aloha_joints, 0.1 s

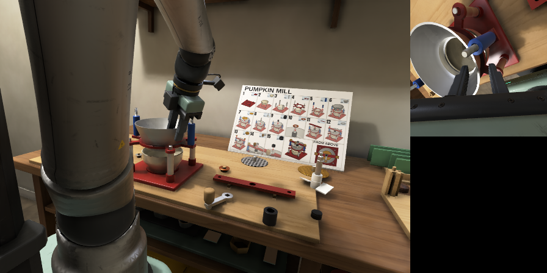R joints -42 -30 -38 134 1 56 35, 324 28 965, 20 34 -92, -45 -80 -40, 33. Torso joints 358. Base. Camera -199 -274 1117, 89 37 -26, 39 -92 5
[-0.736, -0.518, -0.659, 2.342, 0.024, 0.973, 0.611, 0.30, 0.358, 0.000, 0.000, 0.000]

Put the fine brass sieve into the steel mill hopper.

[-0.731, -0.524, -0.645, 2.322, 0.025, 0.999, 0.620, 0.30, 0.358, 0.000, 0.000, 0.000]
